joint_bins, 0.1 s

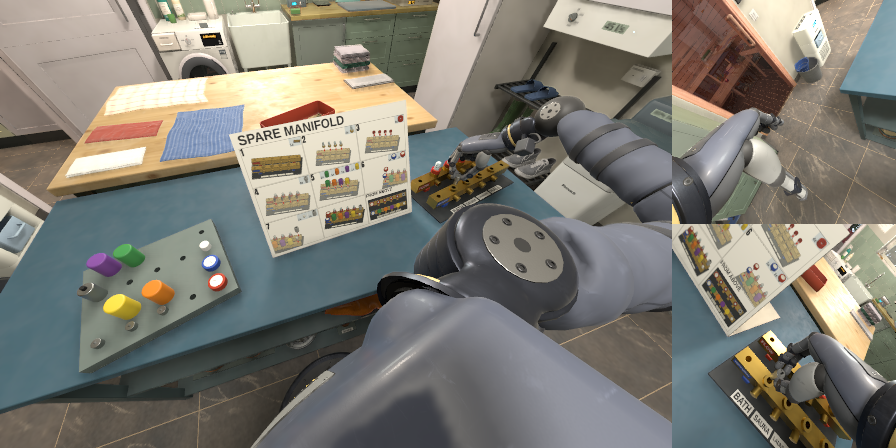R joints 96 134 -94 98 111 -63 -45, 202 -652 107, 0 0 -100, 100 6 0, 10, tips 15 34 124, 24 59 125, 6 59 125, -10 43 56, -22 41 51. L joints 58 134 -56 123 96 -53 30, 297 558 239, 0 0 -100, -88 -48 0, 96, tips 15 12 123, 21 -106 124, 4 -106 125, -12 -107 122, -28 -104 102. Torso joints 681. Base. Head -45 52. Camera 103 -53 525, 43 -43 -79, -71 -70 0

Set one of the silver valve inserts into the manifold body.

129 128 126 127 128 129 127 0 128 128 128 128 128 128 128 128 128 128 128 128 128 128 128 128 128 128 128 128 128 128 255 128 128 128 128 128 128 128 128 128 128 128 128 128 128 128 128 128 128 128 128 128
